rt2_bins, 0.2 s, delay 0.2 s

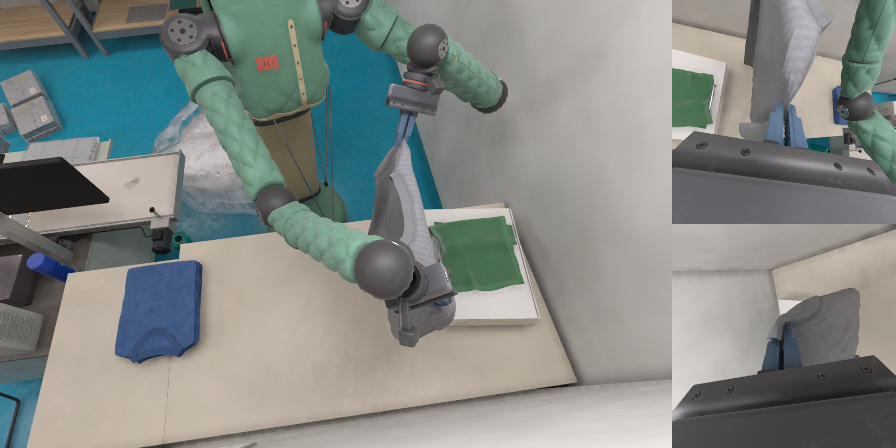R 1009 70 661, 25 54 -80, -14 -80 -59, 3. L 628 173 659, 49 -43 -76, -42 -88 22, 4. Base. Camera 1101 -158 1313, -44 14 -89, 36 93 -3

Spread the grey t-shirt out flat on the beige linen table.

0 130 136 124 127 131 127 255 127 138 124 129 130 129 255 128 128 128
